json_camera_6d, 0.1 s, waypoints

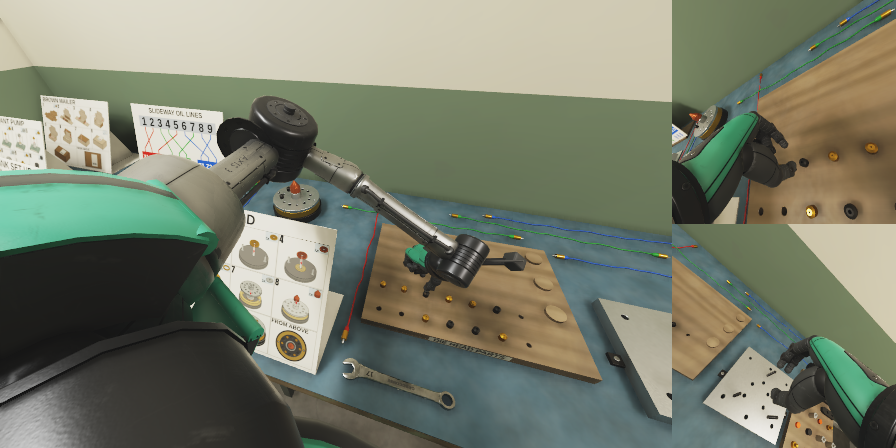R 629 90 263, 2 75 67, 24 -65 72, 31, tips 15 23 124, 24 70 125, 6 70 125, -10 40 66, -21 39 60. L 210 131 586, 1 74 67, 0 67 -75, 12, tips 15 -28 124, 15 -67 126, 6 -44 74, -10 -40 66, -21 -39 60. Base. Head 43 40. Camera 558, -2 -75 -66
{"right": {"position": [0.629, 0.090, 0.263], "rotation": [-0.972, -0.140, 0.191, 0.236, -0.652, 0.721], "gripper": 0.031, "thumb": [0.015, 0.023, 0.124], "index": [0.024, 0.070, 0.125], "middle": [0.006, 0.070, 0.125], "ring": [-0.010, 0.040, 0.066], "little": [-0.021, 0.039, 0.060]}, "left": {"position": [0.210, 0.131, 0.586], "rotation": [1.000, -0.010, -0.009, 0.000, 0.667, -0.745], "gripper": 0.012, "thumb": [0.015, -0.028, 0.124], "index": [0.015, -0.067, 0.126], "middle": [0.006, -0.044, 0.074], "ring": [-0.010, -0.040, 0.066], "little": [-0.021, -0.039, 0.060]}, "base": [0.000, 0.000, 0.000], "head": [0.758, 0.705]}

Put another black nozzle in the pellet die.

{"right": {"position": [0.629, 0.090, 0.263], "rotation": [-0.971, -0.148, 0.186, 0.238, -0.654, 0.718], "gripper": 0.032, "thumb": [0.015, 0.023, 0.124], "index": [0.024, 0.069, 0.125], "middle": [0.006, 0.070, 0.125], "ring": [-0.010, 0.041, 0.065], "little": [-0.021, 0.039, 0.060]}, "left": {"position": [0.218, 0.149, 0.585], "rotation": [0.999, 0.025, -0.048, -0.052, 0.667, -0.744], "gripper": 0.013, "thumb": [0.015, -0.028, 0.124], "index": [0.015, -0.066, 0.125], "middle": [0.006, -0.043, 0.073], "ring": [-0.010, -0.040, 0.065], "little": [-0.022, -0.039, 0.059]}, "base": [0.000, 0.000, 0.000], "head": [0.743, 0.705]}
